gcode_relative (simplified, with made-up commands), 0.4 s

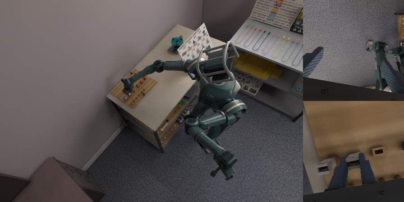R 603 -497 65, 12 -23 -97, -89 -45 -1, 22. L 314 475 379, 0 0 -100, 0 -100 0, 110. Base. Camera 601 585 1548, -9 -51 -85, -90 41 -15

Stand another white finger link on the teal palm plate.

T1 G91 G1 X-11.2 Y-5.4 Z29.1 A0.4 B-0.3 C-1.5 S11.8
